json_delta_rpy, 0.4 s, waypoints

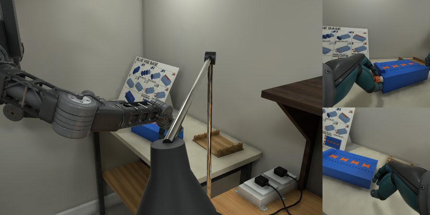R 633 -142 54, -14 35 -93, 93 36 0, 20, tips 15 29 124, 24 64 125, 6 64 125, -10 40 66. L 536 110 57, 50 -48 -72, -86 -37 -35, 15, tips 15 -26 125, 15 -68 126, 6 -44 74, -10 -40 66. Base. Camera 271 -1178 595, 29 89 -34, 95 -31 0

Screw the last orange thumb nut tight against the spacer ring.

{"right": {"position": {"x": 0.3, "y": 0.0, "z": 0.4}, "grip": 0.22, "thumb": {"thumb_x": 0.1, "thumb_y": -0.1, "thumb_z": 0.0}, "index": {"index_x": 0.0, "index_y": 0.1, "index_z": 0.0}, "middle": {"middle_x": 0.0, "middle_y": 0.2, "middle_z": 0.1}, "ring": {"ring_x": 0.0, "ring_y": 0.0, "ring_z": 0.1}}, "left": {"position": {"x": 3.0, "y": 1.7, "z": -0.6}, "rotation": {"roll": -0.1, "pitch": 0.0, "yaw": 0.0}, "grip": 0.15, "thumb": {"thumb_x": 0.2, "thumb_y": -0.1, "thumb_z": -0.3}, "index": {"index_x": 0.0, "index_y": 0.4, "index_z": -0.1}, "middle": {"middle_x": 0.0, "middle_y": -0.2, "middle_z": -0.5}, "ring": {"ring_x": 0.0, "ring_y": 0.0, "ring_z": 0.1}}, "base": {"forward": 0.0, "left": 0.1, "turn_left": 0.0}}
